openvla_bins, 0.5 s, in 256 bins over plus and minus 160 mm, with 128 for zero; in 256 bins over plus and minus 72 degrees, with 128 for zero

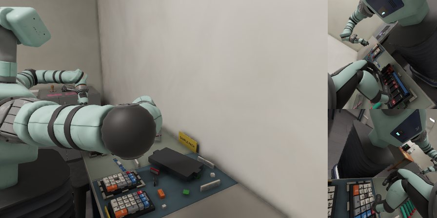R -158 165 688, -1 96 28, -94 -11 33, 17, tips 14 19 91, 14 60 92, 5 37 62. L -409 29 1014, -2 95 30, -55 -26 79, 17, tips 14 -19 91, 14 -60 92, 5 -37 62. Base. Camera 1297, 2 -95 -30

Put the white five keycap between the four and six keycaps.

163 139 130 105 169 126 54 128 128 128 128 128 128 128 128 128 128 128 128 128 128 128 54 128 128 128 128 128 128 128 128 128 128 128 128
